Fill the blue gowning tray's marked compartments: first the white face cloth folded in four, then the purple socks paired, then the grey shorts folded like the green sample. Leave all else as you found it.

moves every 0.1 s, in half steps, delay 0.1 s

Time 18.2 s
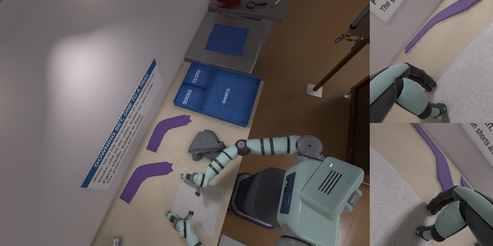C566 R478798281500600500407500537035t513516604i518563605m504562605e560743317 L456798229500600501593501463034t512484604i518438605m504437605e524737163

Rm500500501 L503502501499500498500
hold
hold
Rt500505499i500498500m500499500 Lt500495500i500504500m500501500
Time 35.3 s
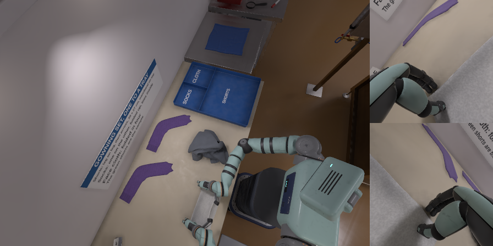C566 R503797270500600500407501537026t513520604i518559606m504559605e568758324 L482798219501600500593499463026t513480604i518442605m503441605e536735146

hold
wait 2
Rt500505500i500494500m500495500 Lt500496501i500506500m500505500
hold
Ri500494500m500495500 Lt500495500i500506500m500505500
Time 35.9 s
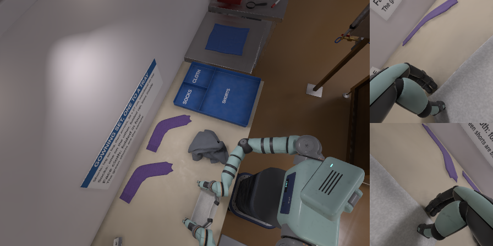C566 R504798270500600500407500537022t513522604i518556606m504556605e568758323 L482798220501600500593499463023t512479605i518444606m503443605e536735146

Rt500504500i500493500m500495500 Lt501494500i500506500m500505500
R501500502t500504500i500494500m500495500 Lt501493500i500506500m500505500
Rt500504500i500493499m500495500 Li500506500m500505500
R503500501t500505500i500492499m500495500 Lt500493500i500507500m500505500
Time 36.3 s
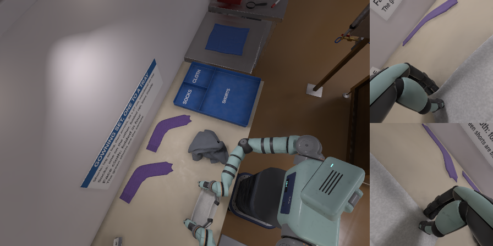C566 R504798270500600500407500537011t513526605i518549606m504550605e568758323 L482798220501600500593499463011t512475605i518451606m503449605e536735146

R503502501t500505500m500495500 Lt500492499i500507499m500505500
Rt500506500i500494499m500494500 Lt500497499i500509498m500506500
Rt500502499i500493498m500494499 L500504500m500506500
Rm500493499 Li499503499m500507499
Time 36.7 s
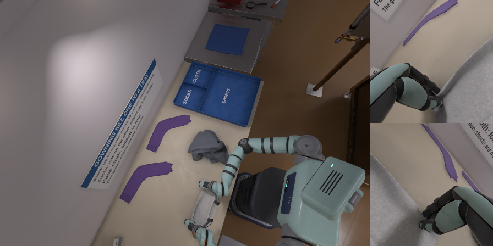C566 R504798270500600500407500537005t513528606i519545606m504545606e568758323 L482798220501600500593499463006t512474606i518456606m503454606e536735147

R501502502i499498499m500493499 L502504499m500507499
Rt502521493i498489495m500495496 Lt502479493i498513495m501506496
Rt504536483i497480489m501491493 Lt505464483i497523488m501510492
Rt507544473i496472483m501489491 Lt507457473i497530481m501514490
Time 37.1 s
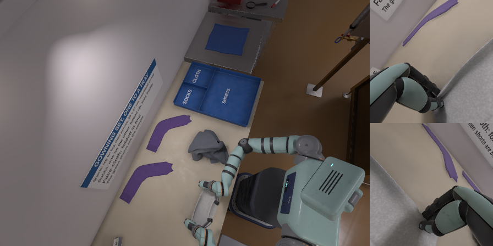C566 R503798270500600500407500537000t513530604i519542605m503540605e568758323 L482798220501600500593499463000t512471605i517458605m504458606e536735147

Lt507460474i497528482m500514491
Rt507540474
Rm502487492 L502504499m500515491
Ri496473483 Lt507460475m501516491
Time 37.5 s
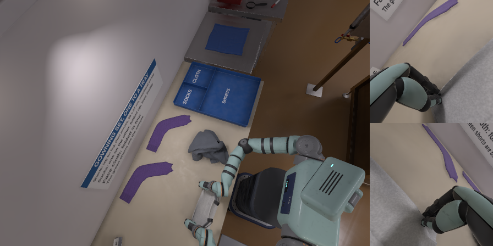C566 R504798270500600500407500537000t512532604i518541605m503541605e568758323 L482798220501600500593499463000t512469604i518459605m504457605e536735147

Rt507540474 Lt507460474
Rt507540473i496473482 Li496528481
Rt507541473m502486491
hold
R504498503 L502500499
R504492503i496472482 L504492498
R505482502501500502500 L505482496501502502500
